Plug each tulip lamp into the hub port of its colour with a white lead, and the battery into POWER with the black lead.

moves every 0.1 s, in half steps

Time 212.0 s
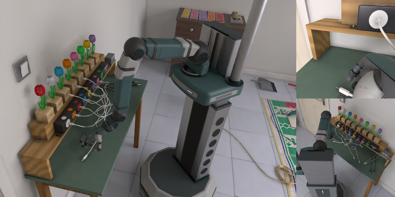C536 R444745471486579440404503527019t517523607i517570608m506544574e496616504

R458562511504500507500
R470536511501502504500
R485516508
R494506505501500501500
hold
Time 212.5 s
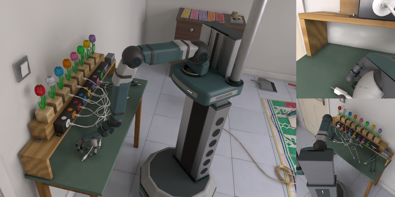C536 R439753473484580442404500527019t517523607i517570608m506544574e494627506

R499500501
hold
hold
hold
R499498501
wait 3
R499504499t501505500i501495500
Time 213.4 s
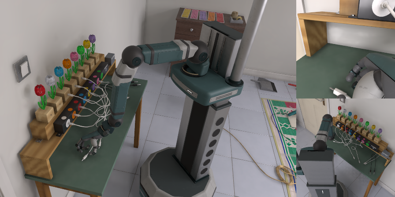C536 R438752473484580442404500527019t517523607i517570608m506544574e493627506

R499510499
R499518499i501495500
R497522500i500495500
R499522501t500502500i500495500
R501520501t500502500i501495500
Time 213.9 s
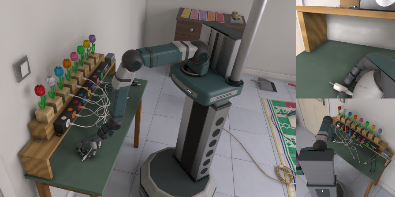C536 R438758473484580442404500527009t518529607i518562608m506544574e493631506

R500512500t500503500i501494500
R500506500t500503500i501495500
Rt499504500i500495500
Rt499504500i500495500
Ri500497500
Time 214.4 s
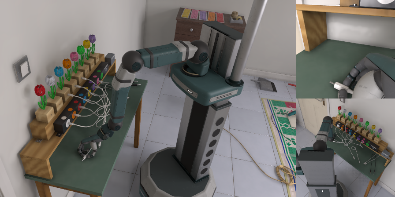C536 R438758473483580442404500527002t518533607i519556608m506544574e493633506

Rt499501499i500498499
Rt500502498i501497498m500500497
hold
R503502500t500505498i501495498m500500497
R504488499499502499500t500507497i501492496m500500497
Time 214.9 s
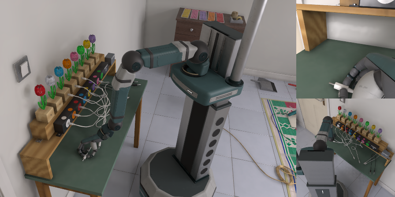C536 R438758473484580442404500527001t518534606i519556608m506544571e493633506

R509472498496504496500t500508496i501491495m500500497
R520444495491508490500t500505498i501493497m500500497
R534418493484516479500t500502499i501495498m500500497
R543402496477526472500i501495497m500500497
R540394502473534465500t500504498i501494496m500500497
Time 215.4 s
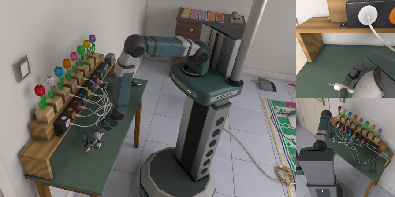C536 R446738472487573433411521541000t518534606i519555608m506544566e496613505

R528388513472544460500t501505498i502493496m500500497
R515386522472550460500t501506497i502492495m500501498
R503390530473556462500m500501498
R490398536475560461500t501507496i501491494
R474412545476564462500
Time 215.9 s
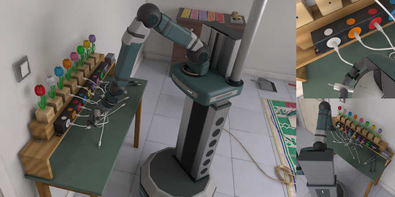C536 R446709479474562426455560566001t518534606i520555608m506545563e508582512

R456426553479568465500
R434442558482566468500
R415456558486562472500
R407474552490548480500
R410488544494534487500
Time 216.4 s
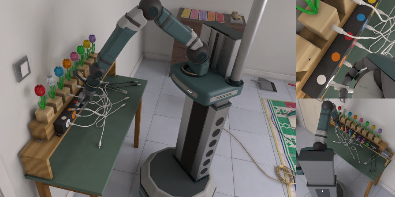C536 R425697494451561438509574566001t518534606i520555608m506545563e509577521

R433496531497520494500
R458498519499510499500
R481500509500504500500
R496500504500502500500t501504498i500493496
Rt501502499i500495497
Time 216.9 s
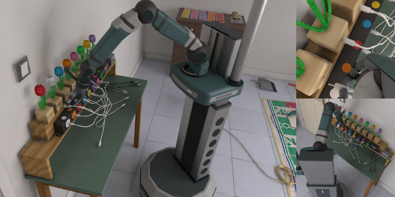C536 R417696497448562441515575565001t518534606i519555608m506545563e505582523

hold
Rm500500501
R500500500499502501500
R500500500497508506500
R499500501492514510500
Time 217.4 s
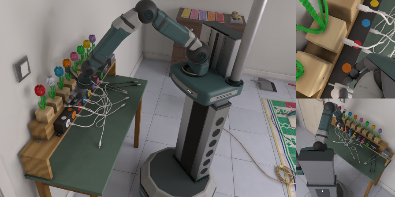C536 R417696497444559442516577562001t518534606i519555608m506545564e505581523

R497500500487522515500
R494500500485524516500
R493500501487520512500
R494500503491514508500
R496500501496506504500
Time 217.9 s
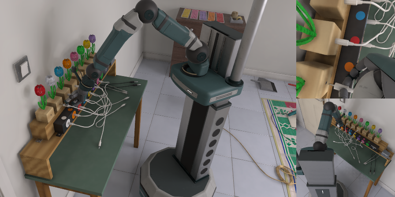C536 R415696498429546447517585551001t518534606i519555608m506545564e505581522

hold
R500500500
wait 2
R496500501
R491500502500502500500
R491500502
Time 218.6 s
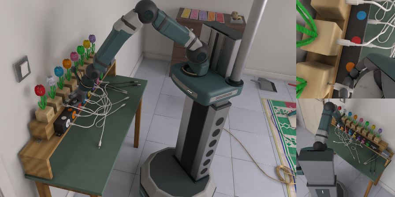C536 R414696498428546447517585550001t518534606i519555608m506545564e505582522

R494500503499502501500
R496500501
R496500501499502501500
R496500501t501502499
R496500501t502503499i501494496
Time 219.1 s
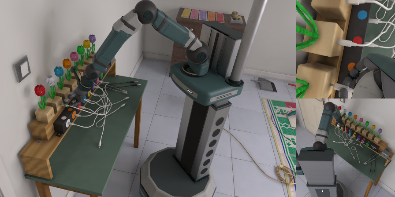C536 R413696498427544448517585549001t518534606i519555608m506545564e505582522

R494500500t502504498i501493495m500500499
Rt502505498i502492495
Rt502506498i502491495
Rt502507497
Ri500490494
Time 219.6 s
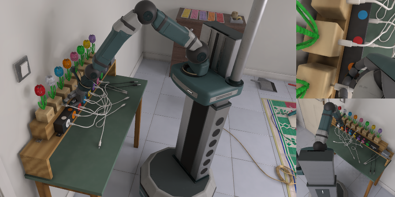C536 R413696498427544448517585549001t518534606i520555608m506545563e504582523

hold
Rt502508496i502489493
Rt503517491i504483487m500500502
R499498499t504525483i506476479
R494498500t504527482i505474477m500500501
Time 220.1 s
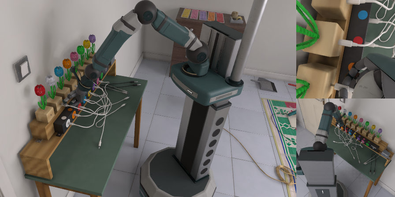C536 R413696498427544448517585549001t518534606i519555608m506545564e504582523

R489500499m500500499
R482498501t505526483i507474478
R477498502t505526482i507473477
R477496505499502501500t505526482i507473476
R471496504
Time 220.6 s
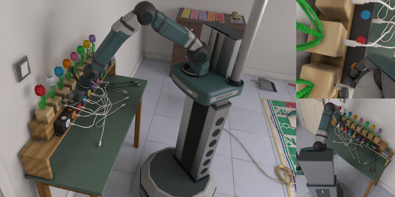C536 R411696499427545449517585549000t517536605i518556608m506545563e503584523

R473498506t505526481i507473477
hold
hold
R491498502
R499498501
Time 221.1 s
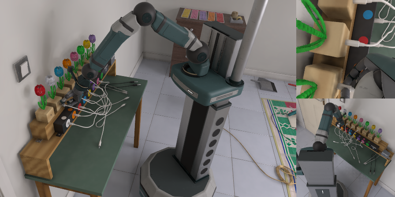C536 R409696499426544449517585549000t515536605i518556609m506545563e503584523

R501498501
R503498500
R503498500
R501498499
hold
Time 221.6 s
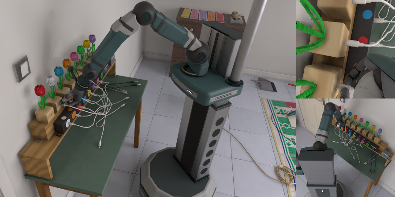C536 R409696499426544449517586549000t516536606i518556609m506545563e503584523

hold
Rt504520487i505478484
Rt501507496i502491495
Rt500499500i500501500
Rt500497500i500503500
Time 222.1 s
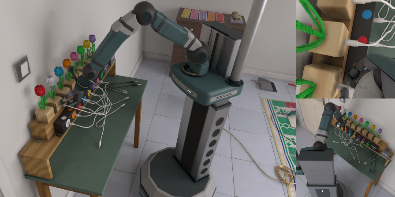C536 R410696499426544449517586549000t517536606i519557609m506545563e503584523

Rt500495500i499505499
Rt499485500i498515498m500499505
Rt500489501i498515498m500498507
Ri499509499m500498507
Rt501499500i500501500m500500506
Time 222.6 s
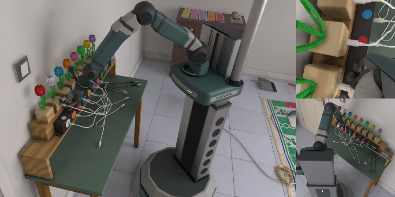C536 R410696498426544449517586549020t516523606i517573607m506543570e503584523

Rm500501504
Rt500501500m500500502
Ri500499500m500501503
R501500499500498500500
R511492498
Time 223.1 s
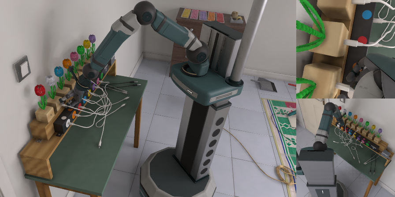C536 R410695498427544448517586549019t517523606i517571608m507544574e504583523

R523482495501494501500m499500502
R553476490506486503500
R584478483510476505500m500500499
R604486478514468506500
R612500477517462506500
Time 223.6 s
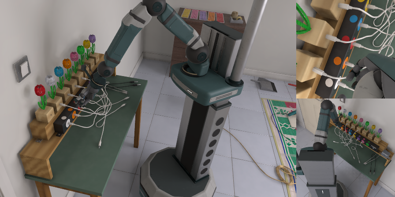C536 R431691495436546438502581558019t516523606i517571608m506544574e513573522

R614512477518458508500
R614524477522454510500
R606542480525446513500
R593562483530438516500
R574580489536436519500
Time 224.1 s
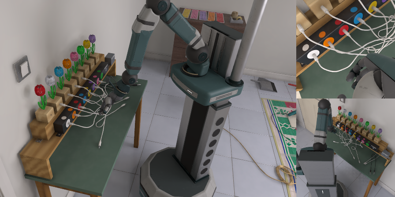C536 R460703490465557426460563567019t516523606i517571608m506544574e516570519

R554590494537436520500
R538596498540436520500
R525598501540438520500
R514600506540440520500
R504600507541442522500
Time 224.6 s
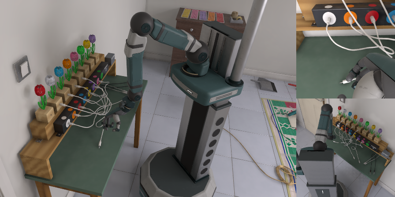C536 R469730491493579439416528546019t516523606i517571608m506544574e501592513

R488596511541442522500
R472590514541446522500
R451572517539454519500
R435552521533464516500
R441528518522478512500
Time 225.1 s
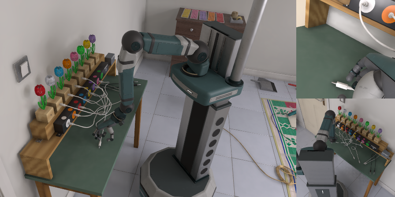C536 R459750495499594466401503513019t516523606i517571608m506544574e493613514

R460510512511490506500
R480502508
hold
R499498501500500500500
hold
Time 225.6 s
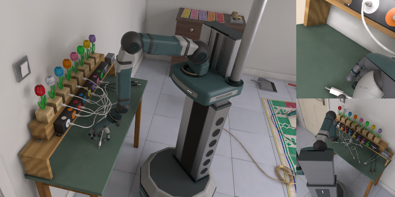C536 R453751497498596471400500508019t516523606i517571608m506544574e492614516

R501500501t501505500i501495500
R501506501
R501510501i501495500
R500514500i500495500
R500520500t500501500i500495500
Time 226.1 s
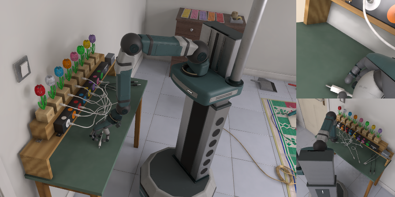C536 R454754497498596471400500508010t517529606i518564608m506544574e491616516

R500522500t500502500i500495500
R499520501t500503500i500495500
R501514501t500504500i500495500
Rt500504500i500495500
Ri501495500
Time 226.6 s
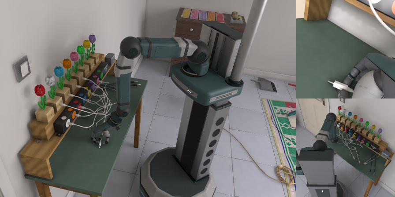C536 R454758497498596471400500508002t517533607i518557608m506544574e491620515

Rt500501500i500499500
Rt501500498i501498498m500500499
Rt501502498i501497498m500500497
hold
Rt500504499i500496499m500500497
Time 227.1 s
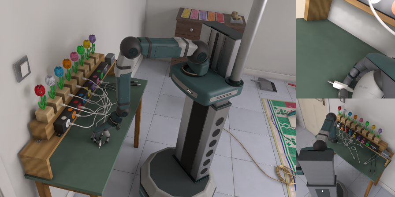C536 R454758497498596471400500508001t518534606i519556608m506544571e491620515

Rm500500497
R503496500t500505498i500494498m500500497
R507484499t501508496i502492495m500500497
R523474495494504497500m500500497
R554470488489510491500t501509496i502491495m500500497
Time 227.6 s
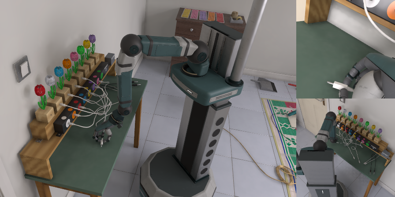C536 R458754497499595469401502511000t518534606i520555607m506544567e491617515

R575460481484516488500m500500497
R575438481477524483500m500500497
R557416483475532482500
R533398489477534480500
R515390489478536479500
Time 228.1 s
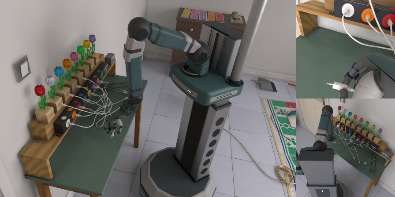C536 R473732492502586450408522534000t517534606i520555608m507544563e499597512

R501388489478538479500
R488392484476542479500
R476402476474548478500
R465420467474552475500
R454438458474554472500
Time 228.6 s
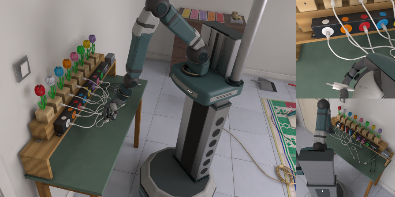C536 R467705485492573432438550560000t517534606i520555608m507544563e516572516

R444456456476556473500
R433468456477558475500
R418478461481558476500
R404484471483558478500t503509496m500501499
R393486484487554482500
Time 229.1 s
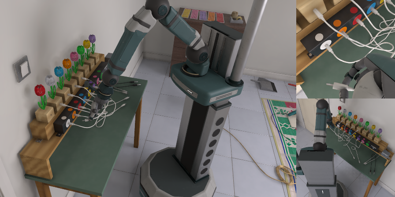C536 R444698475469564430489571569000t517534606i520555608m506545563e516573513

R387490495489550485500
R389494503492544488500
R396496508495536491500
R412496510495528494500
R439498510497518497500
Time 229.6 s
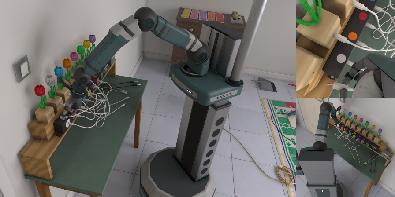C536 R417697476453564439519575563000t517534606i520555608m506545562e505587513

R466498507497510500500
R484498503499504501500
hold
hold
R497502500496512504500
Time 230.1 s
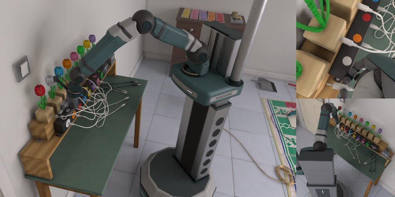C536 R413696477450563441522576562000t517534606i520555608m506545562e503589513

R496502498490524507500
R493502498487528506500
R490500498487526506500
R492500500491516505500
R497500500
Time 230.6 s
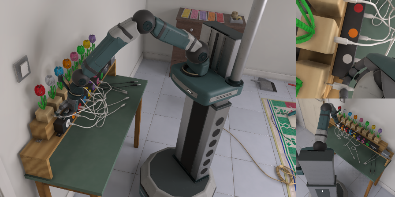C536 R411696476435554446528582549000t517534606i520555608m506545562e503589512

R500500500500502500500
R500500500
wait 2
R496500501
R491500502
R491500502500502500500
